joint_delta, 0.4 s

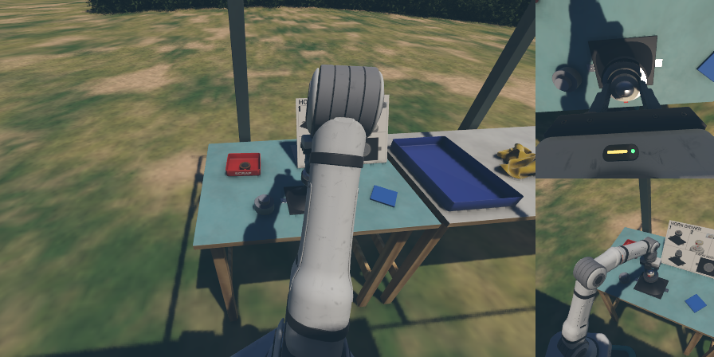R joints 39 29 90 0 61 -17, 503 -357 156, -1 0 -100, -37 -93 1, 49. Torso joints 427. Camera -2 109 668, 67 -37 -65, -48 -88 0

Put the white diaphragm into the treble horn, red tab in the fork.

R500502504500494500515
